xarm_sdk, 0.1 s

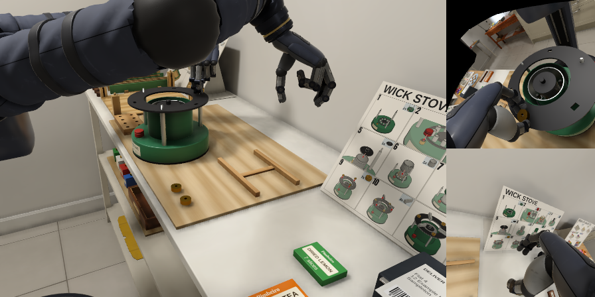R 610 -329 261, 0 1 -100, 77 -64 0, 56, tips 15 11 124, 24 82 125, 6 82 126, -10 40 66, -21 39 60. L 593 69 184, -1 -1 -100, 72 70 -2, 18, tips 16 -30 124, 23 -62 125, 6 -63 125, -10 -42 56, -22 -42 51. Base. Camera 103 -832 479, 49 76 -43, 85 -53 2
right.set_servo_cartesian([610.0, -329.0, 261.4, -179.8, -0.5, 50.6])
right.set_gripper_position(494)
right.move_thumb(15.0, 11.2, 124.3)
right.move_index(23.7, 81.9, 125.3)
right.move_middle(6.1, 82.2, 125.5)
right.move_ring(-9.7, 40.4, 66.2)
right.move_little(-21.1, 38.7, 59.7)
left.set_servo_cartesian([593.2, 69.1, 184.0, -179.1, 0.3, 134.3])
left.set_gripper_position(155)
left.move_thumb(16.0, -30.1, 124.2)
left.move_index(23.4, -62.3, 125.1)
left.move_middle(6.4, -63.1, 124.8)
left.move_ring(-10.4, -42.5, 56.0)
left.move_little(-22.1, -41.9, 51.1)
base.move(0.0, 0.0, 0.0)

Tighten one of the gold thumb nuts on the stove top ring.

right.set_servo_cartesian([609.9, -329.7, 261.3, -179.8, -0.6, 50.6])
right.move_thumb(15.0, 11.0, 124.3)
right.move_index(23.6, 82.1, 125.3)
right.move_middle(6.0, 82.3, 125.5)
right.move_little(-20.8, 38.6, 59.8)
left.set_servo_cartesian([592.8, 68.2, 184.8, -179.7, -0.1, 134.3])
left.set_gripper_position(25)
left.move_thumb(15.0, -38.1, 122.2)
left.move_index(23.4, -59.3, 124.1)
left.move_middle(6.4, -59.1, 123.9)
left.move_ring(-10.6, -42.7, 55.7)
left.move_little(-21.7, -42.0, 51.2)
base.move(0.2, 0.1, 0.0)
